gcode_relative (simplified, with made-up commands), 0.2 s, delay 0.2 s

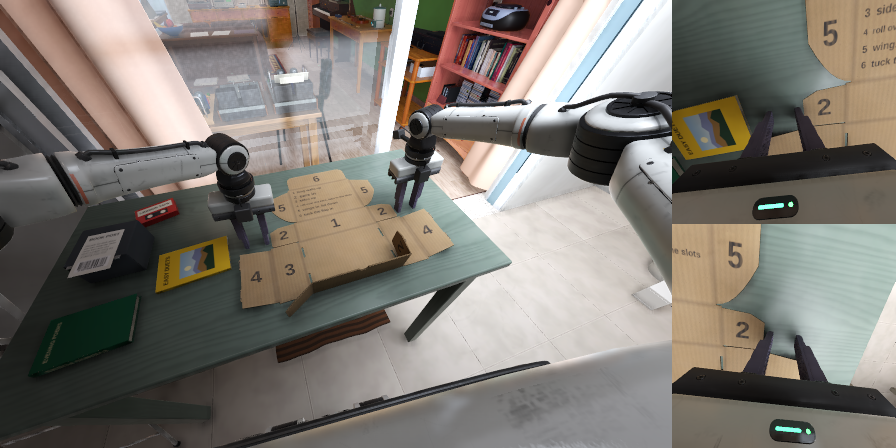R 592 -329 814, 0 -5 -100, 11 -99 5, 40. L 546 117 814, 0 5 -100, 10 -99 -5, 40. Base. Head -12 49. Camera 147 -16 1295, 65 -14 -75, -21 -98 0

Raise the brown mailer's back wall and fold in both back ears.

T1 G91 G1 X-0.6 Y4.4 Z2.3 A0.8 B-0.1 C-0.1 S40.0
T2 G91 G1 X0.7 Y-3.9 Z2.1 A-0.8 B0.1 C0.1 S40.0
